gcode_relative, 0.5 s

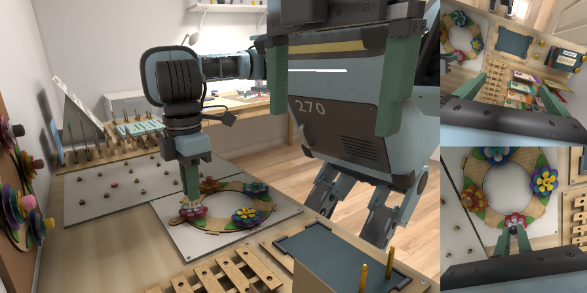R 523 5 54, 0 0 -100, 7 100 0, 16. L 490 263 240, 0 0 -100, 0 100 0, 110. Base. Camera 712 424 298, -50 -80 -33, -83 55 -7

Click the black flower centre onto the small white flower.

T1 G91 G1 X2.7 Y3.6 Z-2.8 A0.0 B0.0 C0.0 S0.0
